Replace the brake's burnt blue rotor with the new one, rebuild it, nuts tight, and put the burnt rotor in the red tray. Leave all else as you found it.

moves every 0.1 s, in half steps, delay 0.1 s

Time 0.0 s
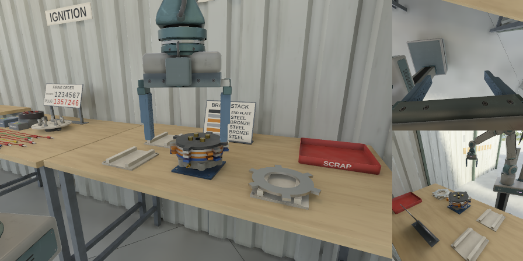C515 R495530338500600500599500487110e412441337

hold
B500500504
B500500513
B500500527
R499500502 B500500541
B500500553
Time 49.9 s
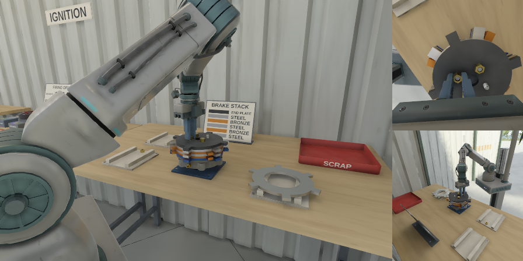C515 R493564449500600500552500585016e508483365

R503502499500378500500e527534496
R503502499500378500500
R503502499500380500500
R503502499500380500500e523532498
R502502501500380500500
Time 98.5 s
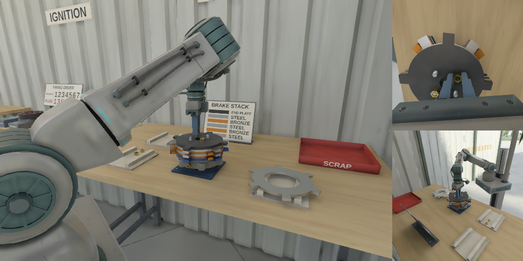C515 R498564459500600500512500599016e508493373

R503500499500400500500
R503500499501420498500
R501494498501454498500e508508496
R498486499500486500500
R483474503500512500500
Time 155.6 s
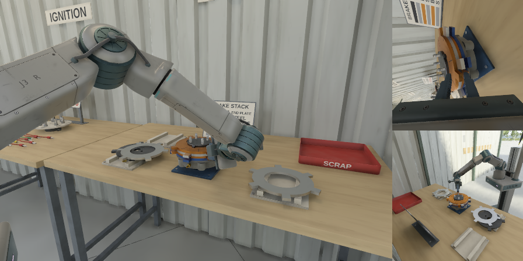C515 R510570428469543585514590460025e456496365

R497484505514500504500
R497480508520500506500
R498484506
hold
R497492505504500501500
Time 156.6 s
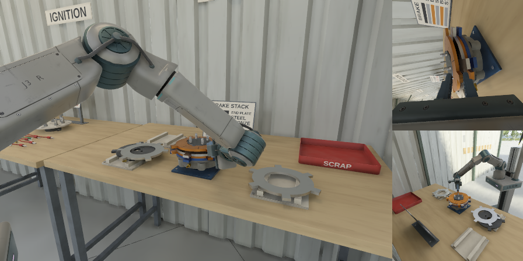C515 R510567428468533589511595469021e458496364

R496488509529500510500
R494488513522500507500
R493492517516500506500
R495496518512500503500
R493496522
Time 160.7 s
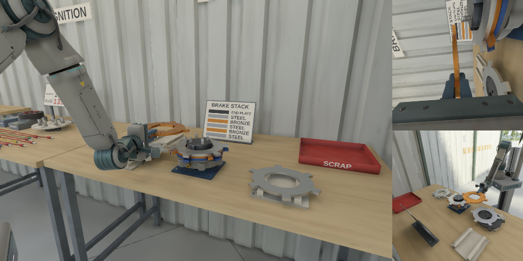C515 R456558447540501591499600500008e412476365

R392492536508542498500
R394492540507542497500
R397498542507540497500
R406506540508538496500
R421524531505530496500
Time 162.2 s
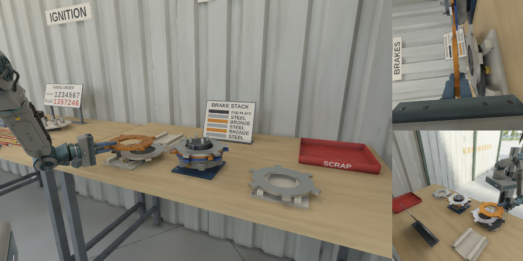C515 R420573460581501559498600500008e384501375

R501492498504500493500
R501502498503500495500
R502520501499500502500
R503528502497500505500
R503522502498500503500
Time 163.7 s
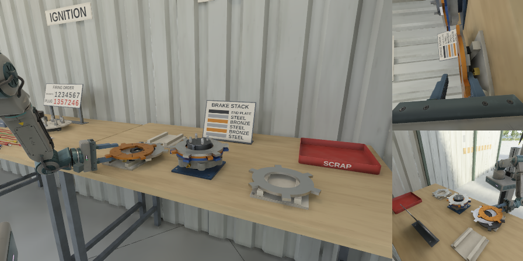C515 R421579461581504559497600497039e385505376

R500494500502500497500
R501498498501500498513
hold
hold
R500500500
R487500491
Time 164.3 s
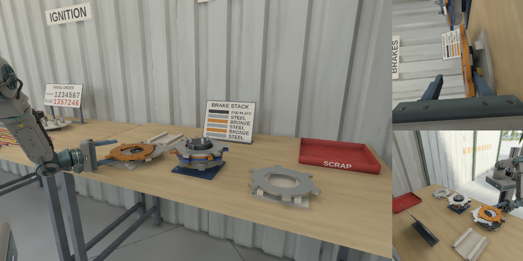C515 R421578461581502559499600499062e384505376

R465500474
R441500458
R429498448
R437486453497500505500
R455464467491500513500
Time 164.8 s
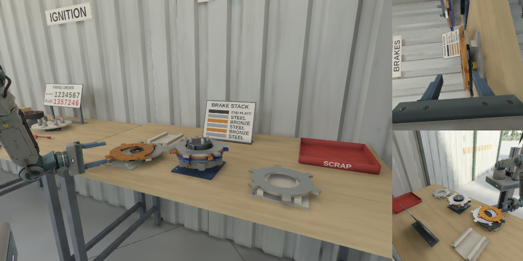C515 R408578451580503559498600498062e378500372

R496458471488498518500
R547478462490490515500
R588496455493484510462
R608502450492480509500e557436476
R617500448491478511500e564438476
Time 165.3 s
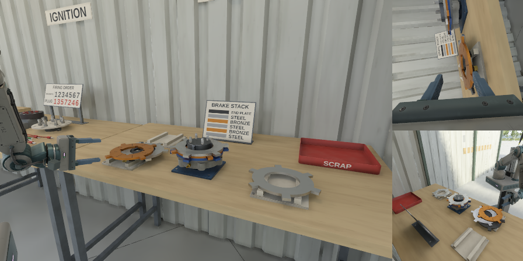C515 R414572443575516564487599490062e385485367

R620500450491478511500
R623500457489478509500
R624502463490478508500
R626500467490480508500
R627500472488480507500
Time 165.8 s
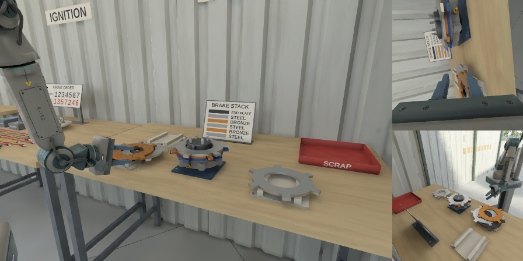C515 R450573429557530576482595476024e411470360

R627500477488478507500
R627500479489478505500
R617500484491482506500
R597500488492484504500e571500473
R565498493493488503500
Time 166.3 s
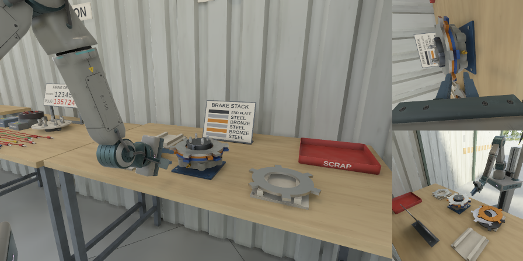C515 R483573424542540581481591464024e437467353

R528498497
R504498501
hold
hold
R504500512
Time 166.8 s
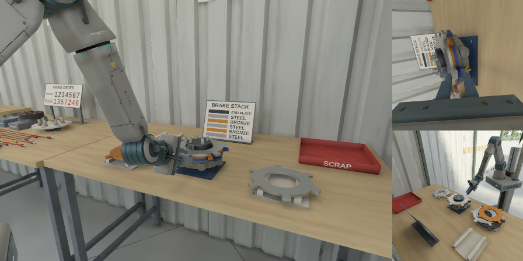C515 R488573423538543582482590461024e439467352

R509500523
R510500524
R509498516
R506496509
R503492507
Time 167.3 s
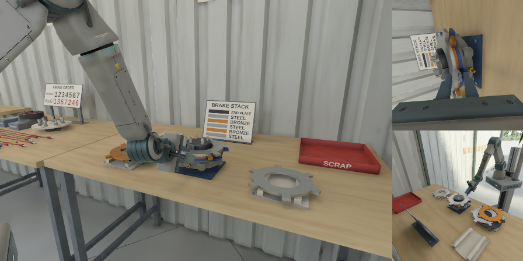C515 R490573428538543582482590461024e440468353

R504488508504500498500
R504486508507500497497
R503484507513500494500
R504480508518500491500
R503484507516500491500
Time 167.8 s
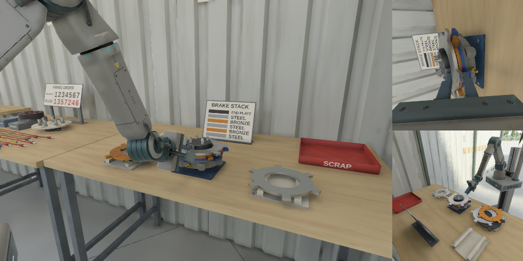C515 R491571428539538584484592465023e440469353

hold
hold
R501492506503500499500
hold
hold
R502490508517500492496
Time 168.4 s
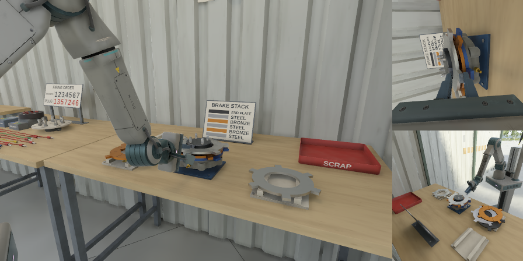C515 R491570429540534585486594469023e440470354

R504486512531500487500
R507488514529500486500
R507488514522500488500
R508490517517500492500
R509494518512500493500e502522518
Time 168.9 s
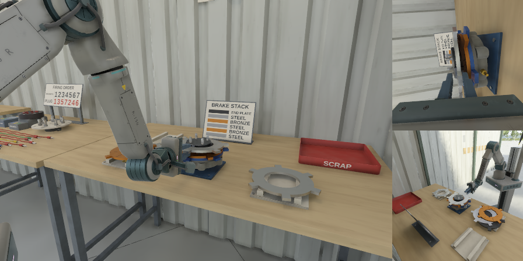C515 R492569431542513590494599488020e444478360

R512496522508500496500
R511496527
R513496528
R514496526
hold
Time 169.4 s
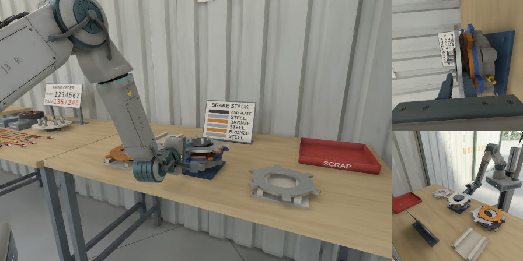C515 R494569437542509590496600492019e444481362

R503498507
R502496501
R502496501500500500481
hold
hold
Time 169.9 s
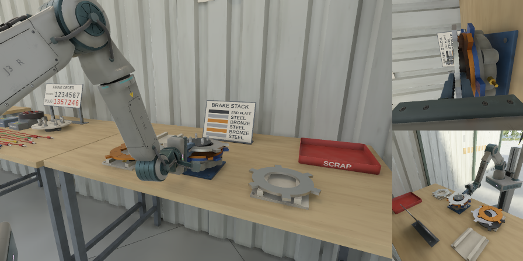C515 R495569438542510590496600491008e445482363

hold
R500492500508500496500
R500494500514500493500
R500488500518500491500
R500480500520500492500
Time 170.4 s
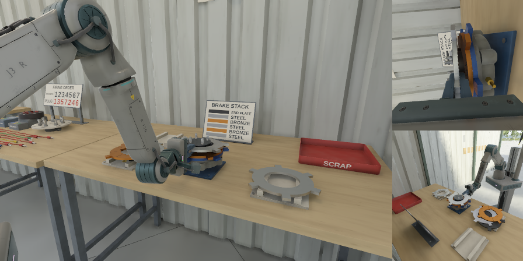C515 R495570438542506590498600495008e445484364

R500466500517500492500
R498452499511500495500
R498440499e485466483
R498436499e483466482
R500452500
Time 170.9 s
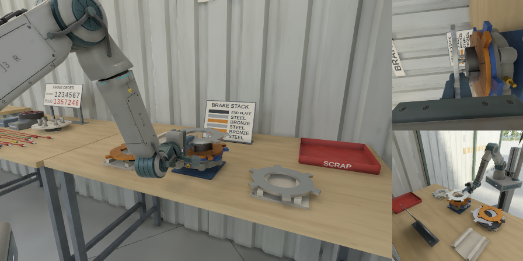C515 R495559438542502591499600499008e443478360

R500472500
hold
hold
hold
hold
R479494503507492497500
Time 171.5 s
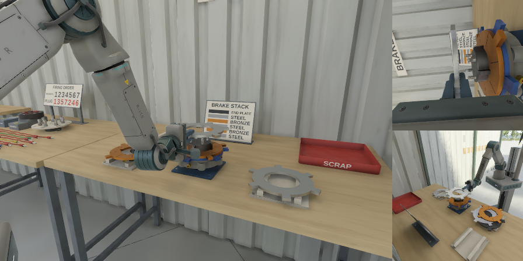C515 R495557438542501591499600499008e443476359

R455494506507482497500
R425494512507468497500
R401494515508458496500
R380496518507452497500e489506509
R370496518507448497500e484506513
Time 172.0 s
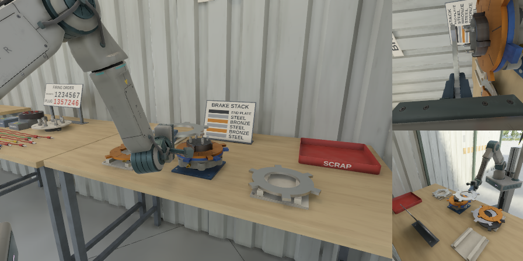C515 R477557441516501599500600499008e442476359

R366496516508448498500e486510514
R373498513507450500500e488516518
R391510511506456502500e490522522
R417522509507466500500
R452540504506482502500
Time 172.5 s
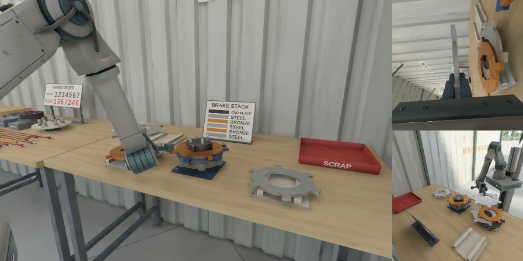C515 R445560445469501595501600499008e438477362

R477550502506494502500
R494562498502498501500
R500564500498500499500e508552527
R501550498498500499500e503540521
R499530497500500500500
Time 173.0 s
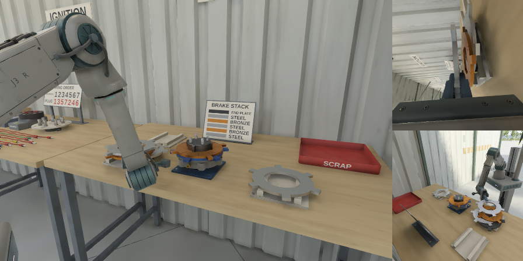C515 R440578445464507593503600494008e439491370

R499510497
R498502499
hold
hold
R498498499502500501510
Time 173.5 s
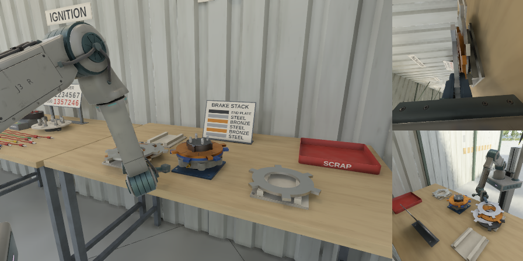C515 R440579445464506593502600495008e440493371

R498496499502500501522
R500496500503500502500
R501496498503500502508
R501496498
R498498499502500501510
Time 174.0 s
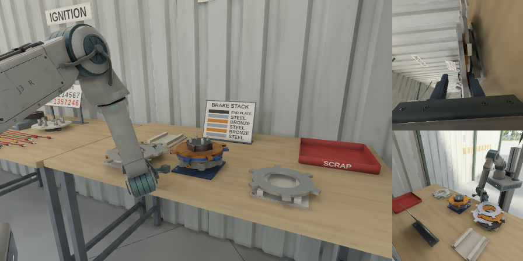C515 R440579445464503593501600498039e441493371

hold
R502500494
R512500472
R522500445
R531500425e523492487
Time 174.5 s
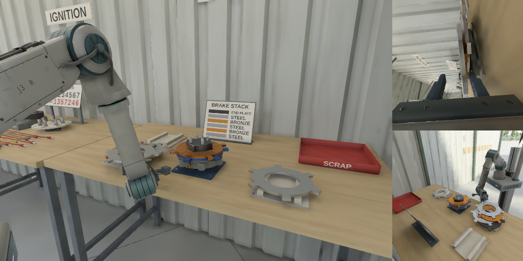C515 R441579441464502593500600498049e442493370

R533496419498500499500e520488485
R524476436489500495500
R520458456481500492500
R538466461483498493500
R567490461486498496475e518478476
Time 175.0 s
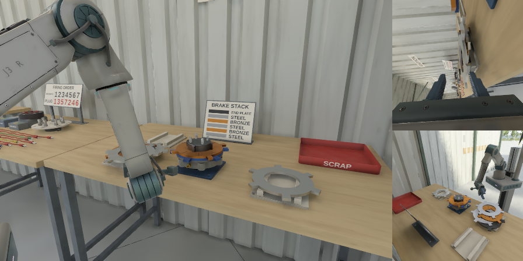C515 R450572424464513593505599488049e444481362

R593504459488500497500e534498482
R604504457489502495500e542502480
R613504460487502494500e545506480
R617504473486500496500e544512481
R616504489484500494500e538518487
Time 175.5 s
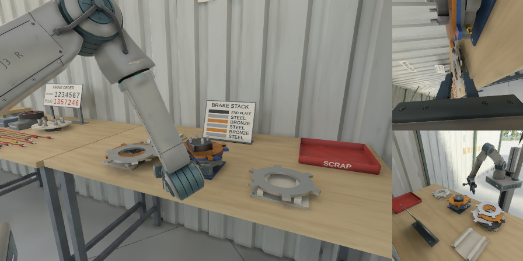C515 R478573414466525591509597477024e455482357

R617504501484502494500e533522493
R615504522483502493500e532530500
R607504538483502493500e528536505
R588504542487502494500e522536507
R563502540491502496500
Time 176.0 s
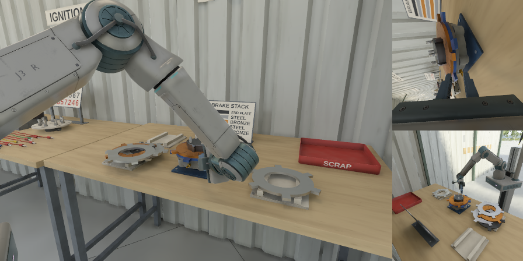C515 R507575420468540586514592463024e463490357

R534500525
R511500509498502499500
hold
hold
R493500510
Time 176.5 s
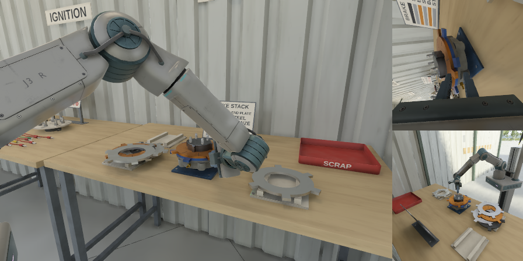C515 R511575423469542585514591460024e465493357

R489498519
R490498522
R492498519
R495496511
R498492506
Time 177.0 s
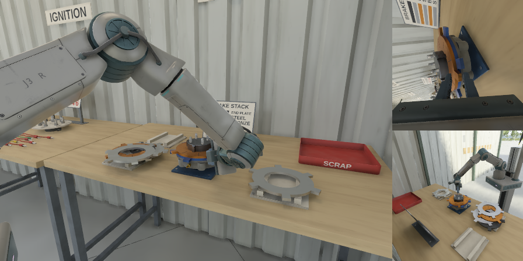C515 R509574428469542585514591460024e463493359

R501490503502500501500
R501488503504500501497
R499482502512500503500
R497480505520500506500
hold
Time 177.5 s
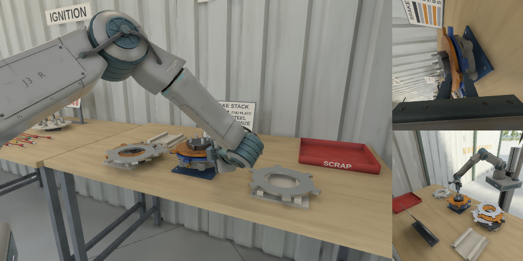C515 R510572428468535588512594467023e465493357

R498492503506500502500
hold
hold
R498496503
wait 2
R497494505516498506496
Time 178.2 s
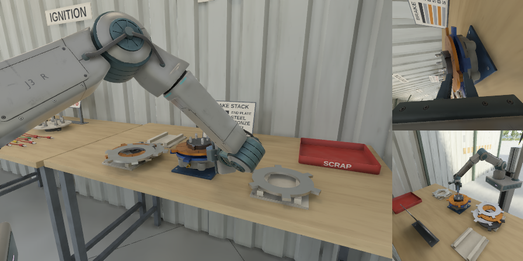C515 R510571428468533589511594468022e465493357

R496490507529498510500
R496490509531500511500
R494490513523500508500
R492494516517500504500
R492498519511500502500
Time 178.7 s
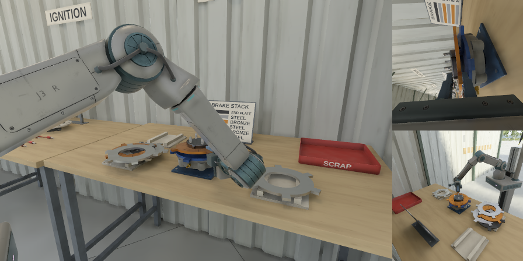C515 R509570430466512593504599488019e471499356

R492498523508500503500e495514511
R488498528
R488500528
R489498527
R493496517
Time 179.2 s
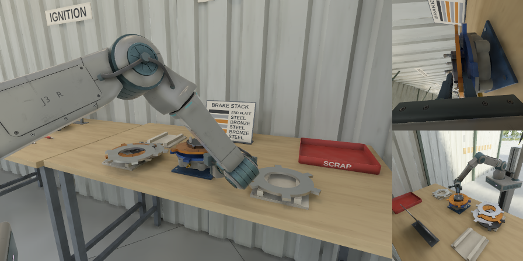C515 R507571436466509594503600491019e470501358

R496496509500500500481
R497496505
R496496502
R496490502503498499500
R496490502506498502500
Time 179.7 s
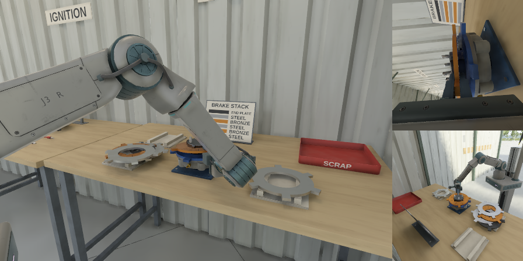C515 R506571437466511594503599489008e469501358

R496492502512498503500
R497492501518500505500
R497486501520500506500
R497476501520498506500
R497462501
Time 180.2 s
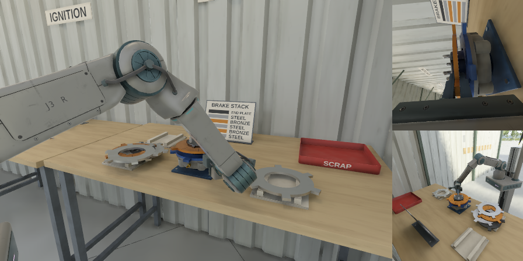C515 R506571437466502594501600498008e471504358

R497454501
R497444501
R500444500506500502500
R502446497
R502456497508500503500
